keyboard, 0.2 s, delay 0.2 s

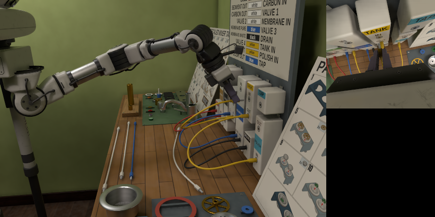R 219 253 849, 51 86 4, 7 0 -100, 11. Base. Camera 505, -1 31 95, 100 4 0

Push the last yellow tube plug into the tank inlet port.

> d6 r2 s3 x11
